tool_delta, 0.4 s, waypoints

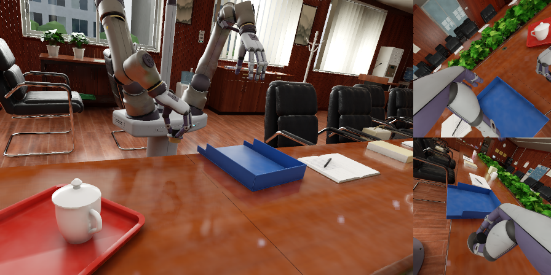R -63 296 891, 4 98 19, 100 -3 -5, 19, tips 16 30 137, 24 65 138, 5 66 138, -13 59 134. L 158 83 1023, 0 100 0, -37 0 93, 106, tips 17 12 136, 28 -115 137, 5 -116 138, -18 -116 134. Camera 421, 5 33 94, 99 -14 0

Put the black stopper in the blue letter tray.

R547639514500500496486t502519495i499488496m500494497r500500500 L500500500500500500500
